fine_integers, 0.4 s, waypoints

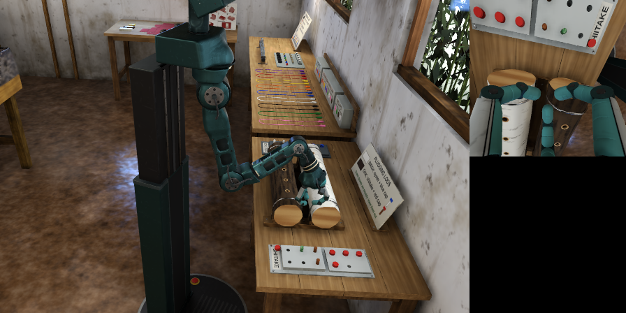R 421 137 157, -1 0 -100, -100 0 1, 26, tips 0 -22 137, 18 10 137, -18 11 136. Base. Camera 533 -1090 1063, -27 81 -51, 94 35 5
42110,13727,15655,22188,-22224,-107,2567,0,-2153,13663,1800,1039,13650,-1826,1054,13621,0,0,0

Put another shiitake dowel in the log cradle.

46850,6319,13202,19895,-24351,-31,2512,0,-2145,13663,1798,1022,13657,-1741,1038,13617,-2,0,1
